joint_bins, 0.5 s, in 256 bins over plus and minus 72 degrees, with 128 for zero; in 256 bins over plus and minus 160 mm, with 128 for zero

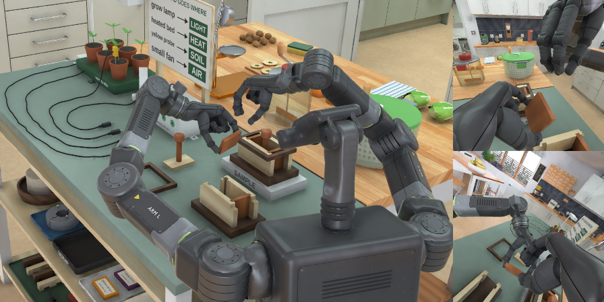R joints 110 18 -49 99 71 -89 45, 490 40 264, 17 29 -94, 79 54 30, 22, tips 15 28 125, 24 65 125, 6 65 125, -10 40 66, -21 39 60. L joints 104 28 -68 59 137 -86 -17, 544 67 166, -52 -40 -76, -39 90 -20, 36, tips 15 -11 125, 16 -79 125, 7 -45 62, -10 -43 56, -22 -41 51. Torso joints 175. Base. Camera -887 557 947, 83 -29 -47, -30 -95 5

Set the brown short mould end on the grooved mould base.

124 128 126 130 125 131 127 59 128 128 128 128 128 128 128 128 128 128 128 128 128 128 128 127 134 126 140 133 137 147 56 128 128 128 128 128 128 128 128 128 128 128 128 128 128 128 129 128 128 128
